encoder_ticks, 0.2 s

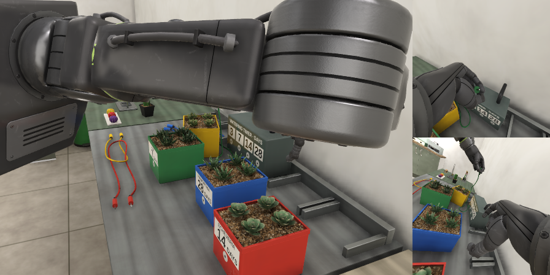R joints 69 107 -88 112 150 -34 -61, 393 -402 1031, 17 37 -91, 84 43 33, 44, tips 13 0 101, 12 78 102, 5 36 62, -8 33 55, -18 33 50. L joints 85 2 -85 84 33 -60 120, 581 -204 1119, 20 -69 -70, -98 -21 -8, 0, tips 10 -37 92, 18 -33 86, 5 -37 56, -8 -34 55, -18 -33 50. Torso joints 771. Base. Camera -226 -548 1300, 81 44 -38, 48 -88 1
2830,3271,1048,3324,3753,1656,1359,44,13,0,101,12,78,102,5,36,62,-8,33,55,-18,33,50,3018,2069,1079,3002,2429,1361,3419,0,10,-37,92,18,-33,86,5,-37,56,-8,-34,55,-18,-33,50,771,0,0,2048

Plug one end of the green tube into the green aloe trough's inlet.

2842,3282,1031,3322,3775,1656,1333,44,12,0,102,12,78,102,5,36,62,-8,33,55,-18,33,50,3003,2075,1078,3061,2516,1321,3383,0,15,-37,90,16,-43,91,5,-36,61,-8,-34,54,-17,-33,49,771,0,0,2048
